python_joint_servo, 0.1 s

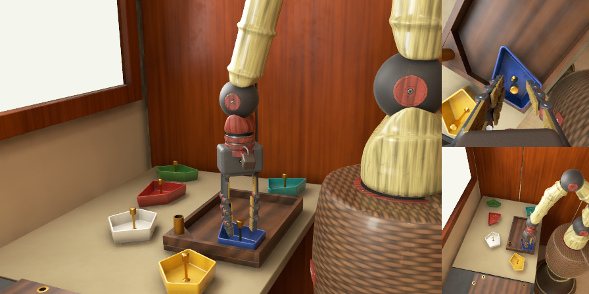R joints 19 -3 48 119 0 16 56, 346 -105 75, 1 0 -100, -96 -27 0, 43. Torso joints 255. Base. Camera 333 893 517, 5 -96 -26, -100 -5 -3
arm.servo_j([0.323, -0.060, 0.845, 2.075, -0.001, 0.273, 0.979])
arm.gripper.move(0.043)
torso.move(0.255)
base.move(0.000, 0.000, 0.000)

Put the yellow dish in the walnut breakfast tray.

arm.gripper.move(0.054)
